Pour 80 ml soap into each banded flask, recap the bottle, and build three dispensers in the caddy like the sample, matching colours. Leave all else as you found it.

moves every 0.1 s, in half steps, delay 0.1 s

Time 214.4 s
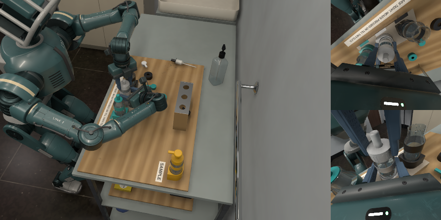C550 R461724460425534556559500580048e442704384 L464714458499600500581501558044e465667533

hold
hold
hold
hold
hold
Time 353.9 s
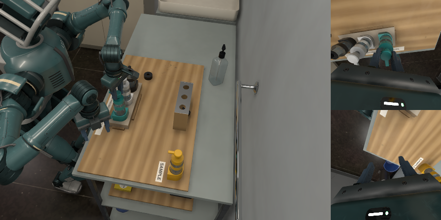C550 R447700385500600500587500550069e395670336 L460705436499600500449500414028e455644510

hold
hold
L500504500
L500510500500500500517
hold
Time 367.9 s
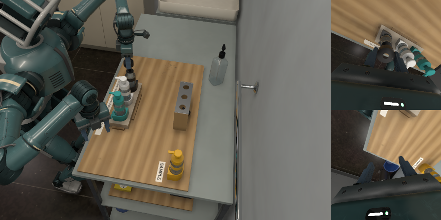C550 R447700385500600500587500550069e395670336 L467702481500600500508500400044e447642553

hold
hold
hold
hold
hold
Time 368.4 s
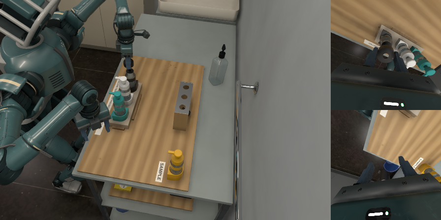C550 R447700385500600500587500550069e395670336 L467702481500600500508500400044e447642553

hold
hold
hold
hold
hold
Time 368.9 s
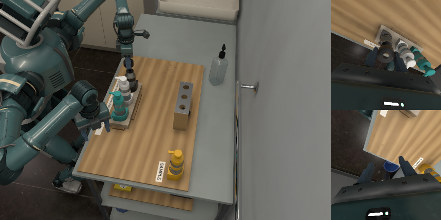C550 R447700385500600500587500550069e395670336 L467702481500600500508500400044e447642553

hold
hold
hold
hold
hold
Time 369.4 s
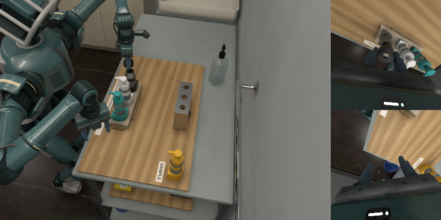C550 R447700385500600500587500550069e395670336 L467702481500600500508500400044e447642553

hold
hold
hold
hold
hold
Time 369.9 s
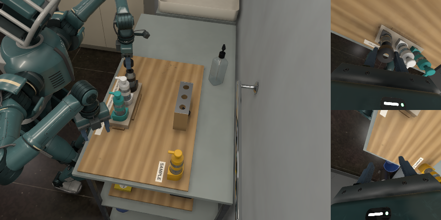C550 R447700385500600500587500550069e395670336 L467702481500600500508500400044e447642553

hold
hold
hold
hold
hold
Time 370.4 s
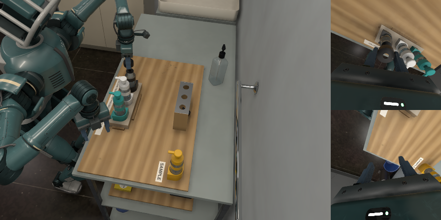C550 R447700385500600500587500550069e395670336 L467702481500600500508500400044e447642553

hold
hold
hold
hold
hold
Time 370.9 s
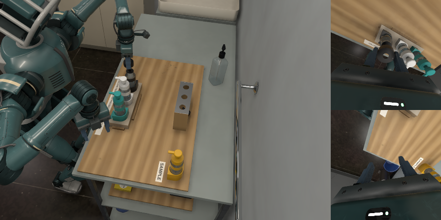C550 R447700385500600500587500550069e395670336 L467702481500600500508500400044e447642553

hold
hold
hold
hold
hold
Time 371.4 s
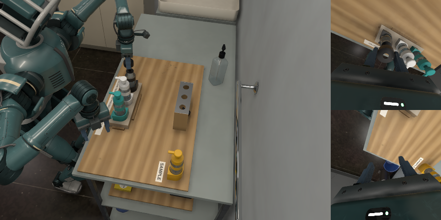C550 R447700385500600500587500550069e395670336 L467702481500600500508500400044e447642553

hold
hold
hold
hold
hold
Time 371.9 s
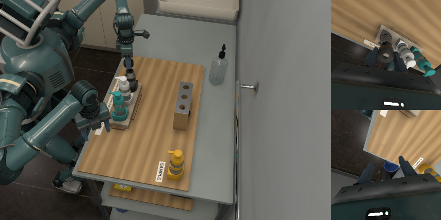C550 R447700385500600500587500550069e395670336 L467702481500600500508500400044e447642553

hold
hold
hold
hold
hold
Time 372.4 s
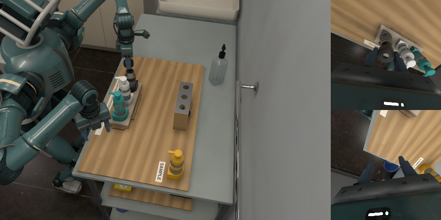C550 R447700385500600500587500550069e395670336 L467702481500600500508500400044e447642553

hold
hold
hold
hold
hold
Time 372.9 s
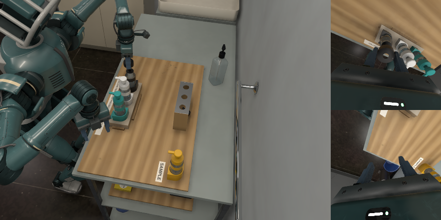C550 R447700385500600500587500550069e395670336 L467702481500600500508500400044e447642553

hold
hold
hold
hold
hold
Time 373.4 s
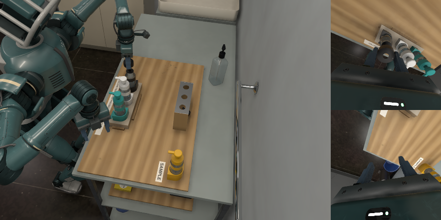C550 R447700385500600500587500550069e395670336 L467702481500600500508500400044e447642553

hold
hold
hold
hold
hold
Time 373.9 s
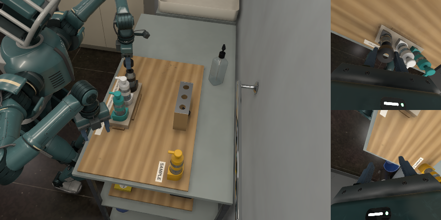C550 R447700385500600500587500550069e395670336 L467702481500600500508500400044e447642553

L500506500
L502512498
L504520497
L504526499
L502526500
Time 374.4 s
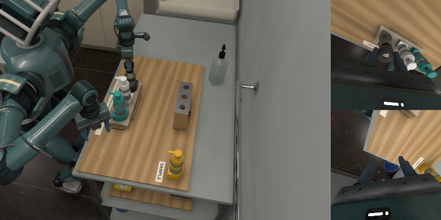C550 R447700385500600500587500550069e395670336 L468706480500600500508500400044e449644552

L500522500
L498518502
L499516504
L500516502
L500518500
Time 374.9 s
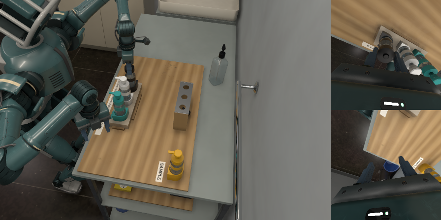C550 R447700385500600500587500550069e395670336 L468711481500600500508500400044e450646553

L500518500
L500514500
hold
L500506500
hold
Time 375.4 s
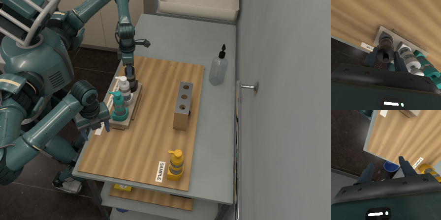C550 R447700385500600500587500550069e395670336 L468713481500600500508500400044e450646552

hold
hold
hold
hold
L500502500500500500517
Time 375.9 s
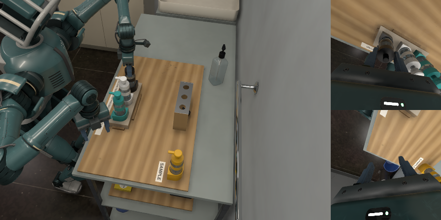C550 R447700385500600500587500550069e395670336 L468713481500600500508500400044e450646552

R500496500500498500490 L500498500
R500476500500496500500 L500482500
R501456506500492500500 L500460500500502500512
R507452531500484500500e524460518 L498442502498504500500
R512460559500476500500e533444529 L500436502492510501500
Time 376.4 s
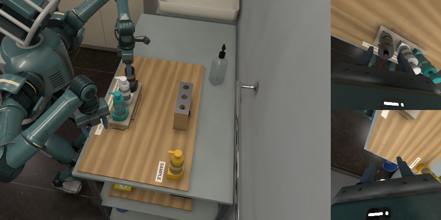C550 R447693387500600500583500556059e398666338 L468706481500600500507500400067e449644553

R517476586500470500500e550446540 L503454508482528503500
R522492604500466500500e564456550 L506480513472544505500
R524500612500464500500e573466558 L507494515467554506500
R524500612500466500500e574472564 L507496517462556505500
R521500610502466500500e571476571 L505498517462556501500
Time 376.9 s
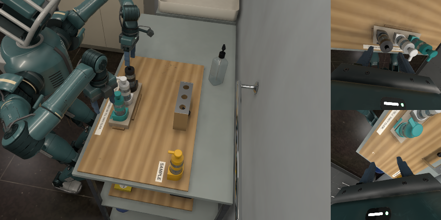C550 R453690414500600499562501578059e415654353 L469699484491597476469474408067e446653566

R521500610502466500500e566480578 L507498517461556497500
R521500610500466500500e564484584 L507498515459554495500
R524500612500464500500e561488591 L507498515456552491500
R524500612502464500500e553492592 L505502515455550488500
R523500608502466500500e545494596 L502510512455550486500
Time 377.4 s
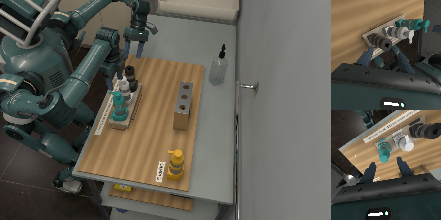C550 R459689444499600500533501594059e432650376 L471699488478583448430450449067e441668578

R523500610500466500500 L503522504452548482500
R523500610500466498500 L502534502451542478500
R523502608502466498500 L500544498449540476500
R522506602502466500500 L499548496449538474500e486542515
R516530578500470500500 L499550494446534471500e488540512
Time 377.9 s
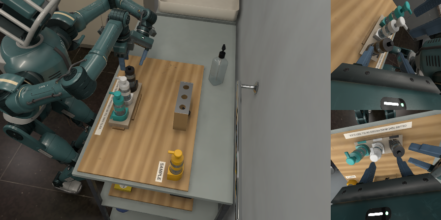C550 R465690474499600500502500600059e440651405 L471708489467559426410456505067e437681583

R511556549500476498500 L499550496446530469500
R506562521502482498500 L499550494446526469500
R503556506502490500500 L501548496446524469500
R500532500500496500500 L500538498457518473500
R500510498 L500526498468512479500
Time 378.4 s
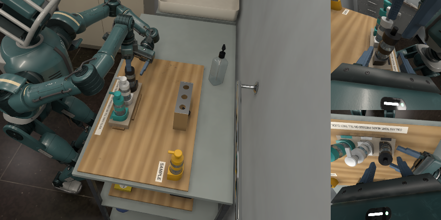C550 R466703481499600500487500599059e443657410 L470721488461530413408492539067e436693584

L498514498484508489500
L500504500495502495500
R500500500 L500500500500500498500
hold
hold
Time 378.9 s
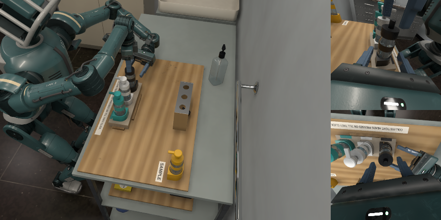C550 R466703480500600500487500599059e443657410 L470723488459526412409500542067e437695583

hold
hold
hold
hold
hold
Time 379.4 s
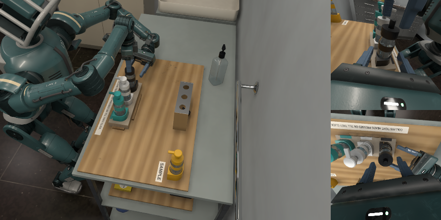C550 R466703480500600500487500599059e443657410 L470723488459526412409500542067e437695583

hold
hold
hold
hold
hold
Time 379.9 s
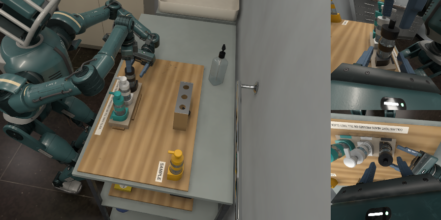C550 R466703480500600500487500599059e443657410 L470723488459526412409500542067e437695583

hold
hold
hold
hold
hold
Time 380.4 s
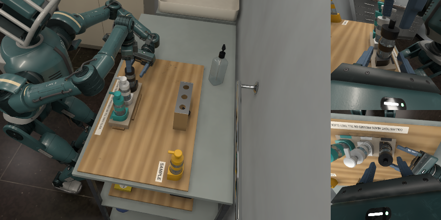C550 R466703480500600500487500599059e443657410 L470723488459526412409500542067e437695583

hold
hold
hold
hold
hold
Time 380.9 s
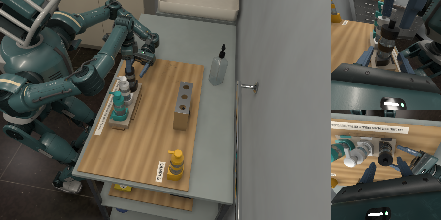C550 R466703480500600500487500599059e443657410 L470723488459526412409500542067e437695583

R502508500 L497502494
R502516500 L494504487
R502528498 L490508477
R502534498502500500500 L487512470
R502530500 L484512466500502502500
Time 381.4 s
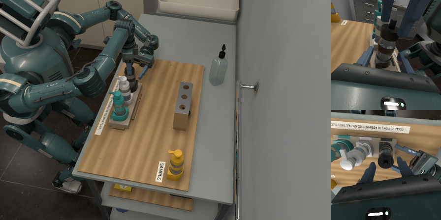C550 R467709480500600500487500599059e444660409 L468725483459526412409500542067e438696582

R500520500 L484512468
R500512500 L490510475e511496492
R500504500500500500460 L493506483500500500460e507496495
R500500500500500500460 L496502490500500500460
R500500500500500500460 L498500498500500500460
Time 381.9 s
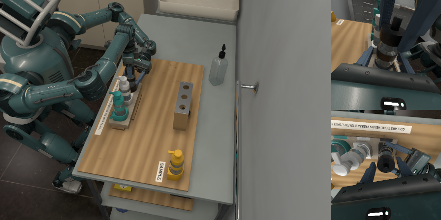C550 R467712480500600500487500599049e445661408 L465727477458526413410499543067e440696580

R500500500500500500460 L500500500
R500500500500500500490
R500500500500500500490
R500500500500500500490 L500500500500500500460
L500500500500500500460
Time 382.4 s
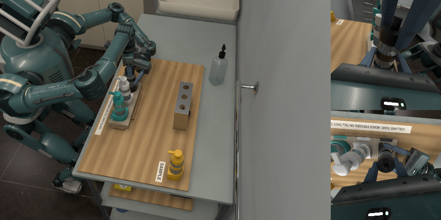C550 R467712480500600500487500599044e445661408 L465727477458526413410500543048e440696580

L500500500500500500490
L500500500500500500490
R500500500500504500500 L500500500500500500490
R500502500500526500500
R500506500500552500500e496488501
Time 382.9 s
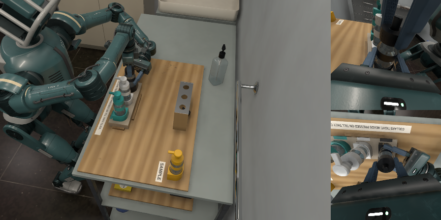C550 R467712480500600500495500600043e445661408 L465727477458526413410500543048e440696580

R500506500500578500500
R500506500500598500500
R502506500500606500500
R502506500502608500500
R502506500502606500500e490476502
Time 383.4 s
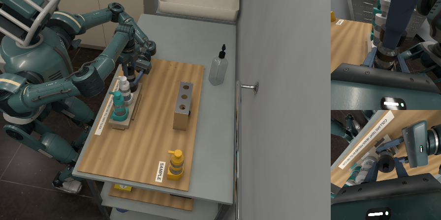C550 R467712480500600500573500568043e443657409 L465727477458526413410500543048e440697580

R502506500500608500500
R502506500500608498500
R502506500502608498500
R502506500502606498500
R502506500502606498500
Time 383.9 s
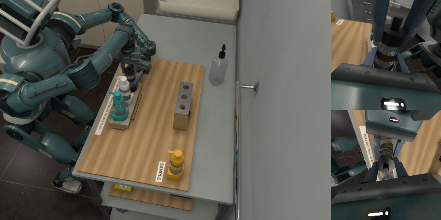C550 R467712480500600500597500476043e440651410 L465727477458526413410500543048e440697580

R502504500500606498500
R502504500500606498500e484472511
R502504500502608498500
R502504498502608498500
R502504500500606498500
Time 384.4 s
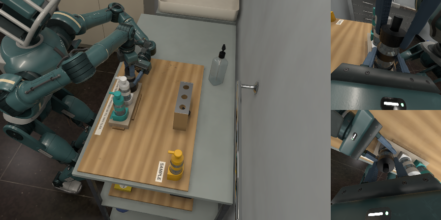C550 R466712480499600500533500406043e437644413 L465727477458526413410500543048e440697580

R502504500500606498500
R502504500500608498500e479470518
R502502498500608498500
R502502498500606498500
R502502498500606498500
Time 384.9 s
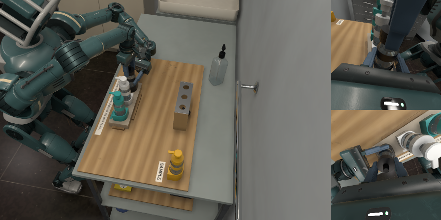C550 R466712480499600500439500421043e432637417 L465727477458526413410500543048e440696580

R504502497500606498500
R504502499500606498500e481482520
R502502500500606498500
R502502498500604498500
R502500498500588498500
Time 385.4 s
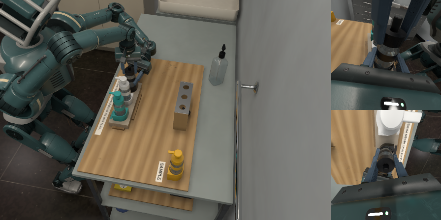C550 R466712480499600501400499507043e426632422 L465727477458526413410500543048e440696580

R504500497500568498500
R504500499500538498500
R502500500500514498500
hold
hold
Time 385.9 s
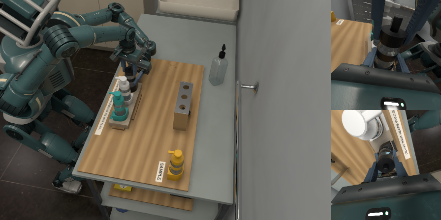C550 R466713480499600501408499539043e424630425 L465727477458526413410500543048e440696580

hold
hold
hold
R502498498500498498513
R502498498500494498500
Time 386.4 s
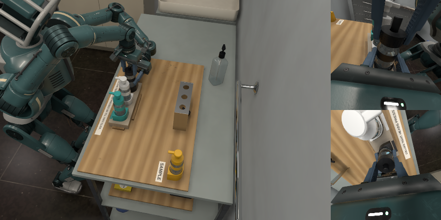C550 R467712480499600501408499539049e424630425 L465727477458526413410500543048e440697580

R502498500500472498500
R500500502498446500500
R500500502498422500500
R500500500500404500500
R498500500500396500500
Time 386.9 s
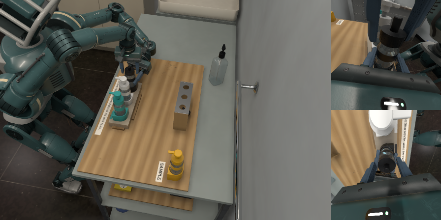C550 R467712480500600500401500484056e428633421 L465727477458526413410500543048e440697580

R500500500500394500500
R500500500498394500500
R500500500498394500500
R500502500500396500500
R500502500500394500500
